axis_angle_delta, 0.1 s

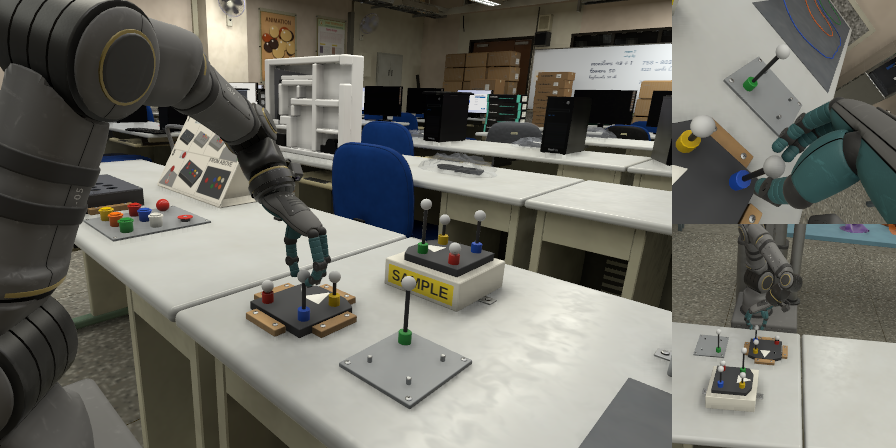R 416 22 84, 0 0 -100, 1 -100 0, 27, tips 13 19 105, 18 59 105, 4 60 105. Base. Camera 34 -434 326, 67 69 -28, 72 -69 2

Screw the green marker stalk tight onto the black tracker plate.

position: 0.1 -0.1 0.7; rotation: 0.12 -0.01 0.99 2.8; gripper: 2.7; thumb: 0.0 0.0 0.0; index: 0.0 0.0 0.0; middle: 0.0 0.0 0.0
base: 0.0 0.0 0.0
